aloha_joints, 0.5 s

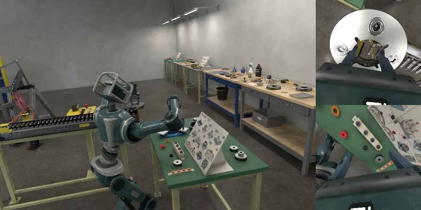R joints 145 68 -121 121 -63 99 19, 340 -297 215, 0 0 -100, 51 -86 0, 110. L joints 124 53 -124 60 -70 95 -107, 524 479 191, 0 0 -100, -95 32 0, 59. Torso joints 353. Base. Camera -621 -1321 819, 60 75 -29, 76 -64 -8
[2.157, 0.924, -2.162, 1.039, -1.229, 1.650, -1.867, 0.54, 2.530, 1.195, -2.110, 2.112, -1.104, 1.725, 0.327, 1.00, 0.353, 0.000, 0.000, 0.000]

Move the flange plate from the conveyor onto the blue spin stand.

[2.183, 0.763, -2.130, 1.183, -1.135, 1.623, -1.429, 0.66, 2.533, 1.205, -2.111, 2.120, -1.108, 1.726, 0.328, 1.00, 0.354, 0.000, 0.000, 0.000]
